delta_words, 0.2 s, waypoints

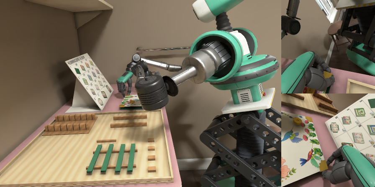R -110 362 1346, 1 100 0, -78 1 -63, 5, tips 15 32 125, 16 61 126, 6 44 74, -10 40 66, -22 39 60. L 75 361 1120, 0 100 0, -78 0 -63, 5, tips 16 -32 125, 15 -61 126, 6 -43 75, -10 -40 66, -22 -39 60. Base. Camera 385, -2 26 97, 100 7 0

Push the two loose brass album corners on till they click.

R right 4 near 6 tipaway 0 close 1t500501499i499499500m500500500l500500500 L left 4 away 4 tipaway 0 close 1t499500500i501500499m500500499r500500500l500499499 B500500499
